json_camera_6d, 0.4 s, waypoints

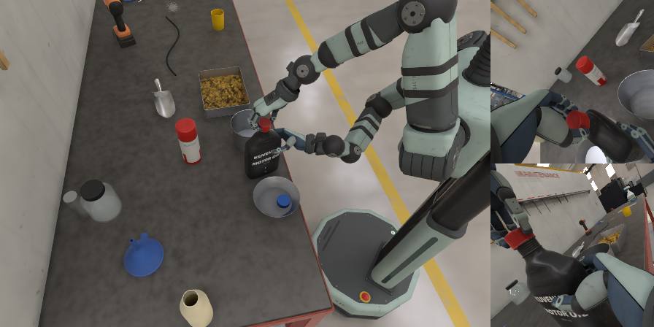R 78 -60 1012, -89 42 -17, -44 -73 52, 50, tips 13 9 104, 17 72 105, 4 72 105, -10 72 102. L 53 -120 918, -1 58 82, 97 -20 15, 32, tips 13 -17 105, 17 -61 105, 3 -63 105, -11 -56 102. Camera 910, -1 -59 -81
{"right": {"position": [0.078, -0.060, 1.012], "rotation": [-0.089, -0.542, -0.836, -0.441, -0.731, 0.521], "gripper": 0.050, "thumb": [0.013, 0.009, 0.104], "index": [0.017, 0.072, 0.105], "middle": [0.004, 0.072, 0.105], "ring": [-0.010, 0.072, 0.102]}, "left": {"position": [0.053, -0.120, 0.918], "rotation": [-0.247, -0.791, 0.560, 0.969, -0.198, 0.147], "gripper": 0.032, "thumb": [0.013, -0.017, 0.105], "index": [0.017, -0.061, 0.105], "middle": [0.003, -0.063, 0.105], "ring": [-0.011, -0.056, 0.102]}}

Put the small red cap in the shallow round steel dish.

{"right": {"position": [0.079, -0.059, 1.016], "rotation": [-0.096, -0.541, -0.835, -0.437, -0.731, 0.524], "gripper": 0.035, "thumb": [0.013, 0.047, 0.093], "index": [0.017, 0.049, 0.102], "middle": [0.005, 0.058, 0.102], "ring": [-0.009, 0.066, 0.102]}, "left": {"position": [0.060, -0.108, 0.884], "rotation": [0.121, -0.807, 0.578, 0.993, 0.097, -0.072], "gripper": 0.017, "thumb": [0.011, -0.030, 0.101], "index": [0.017, -0.055, 0.104], "middle": [0.004, -0.060, 0.105], "ring": [-0.010, -0.056, 0.101]}}
